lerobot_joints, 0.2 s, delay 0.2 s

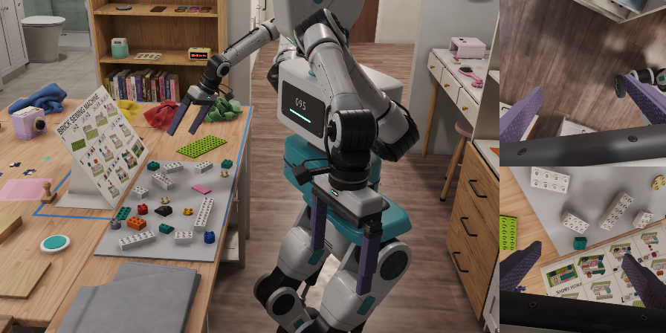R joints 54 133 -75 137 80 -37 -106, 294 -513 157, 49 -14 -86, 75 57 34, 128. L joints 143 -10 117 102 39 72 110, 354 471 288, 0 0 -100, 0 -100 0, 128. Torso joints 301. Base. Camera 838 1064 861, -41 -79 -45, -89 45 1
{"right_j1.pos": 54.4, "right_j2.pos": 132.8, "right_j3.pos": -74.7, "right_j4.pos": 136.6, "right_j5.pos": 80.4, "right_j6.pos": -37.3, "right_j7.pos": -106.3, "right_grip.pos": 100, "left_j1.pos": 142.8, "left_j2.pos": -10.4, "left_j3.pos": 117.2, "left_j4.pos": 102.3, "left_j5.pos": 39.4, "left_j6.pos": 71.8, "left_j7.pos": 109.9, "left_grip.pos": 100, "t1.pos": 300.6, "forward.pos": 0.0, "left.pos": 0.0, "turn_left.pos": 0.0}

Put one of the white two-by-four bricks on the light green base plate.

{"right_j1.pos": 64.5, "right_j2.pos": 130.6, "right_j3.pos": -78.9, "right_j4.pos": 132.7, "right_j5.pos": 94.9, "right_j6.pos": -56.6, "right_j7.pos": -93.6, "right_grip.pos": 100, "left_j1.pos": 142.8, "left_j2.pos": -10.4, "left_j3.pos": 117.3, "left_j4.pos": 102.4, "left_j5.pos": 39.5, "left_j6.pos": 71.7, "left_j7.pos": 109.9, "left_grip.pos": 100, "t1.pos": 301.5, "forward.pos": 0.0, "left.pos": 0.0, "turn_left.pos": 0.0}
